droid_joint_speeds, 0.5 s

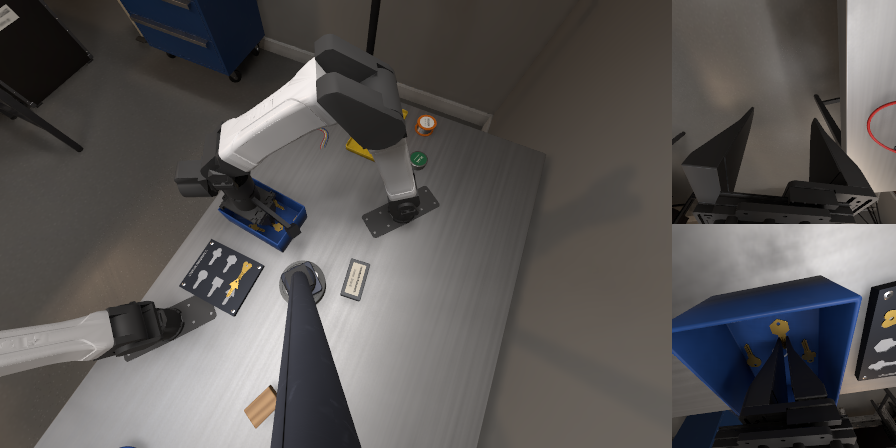R joints 67 21 103 52 92 32, 174 9 16, 5 4 -100, -57 82 0, 7. L joints -91 24 79 78 87 9, 69 629 107, 5 -3 -100, -98 -18 -5, 75. Camera -110 -25 619, 32 -16 -93, -45 -89 0

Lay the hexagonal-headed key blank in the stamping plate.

[0.04, -0.07, -0.37, 0.44, -0.01, -0.12, 0.97, 0.00, 0.00, 0.00, 0.00, 0.00, 0.00, 0.00]
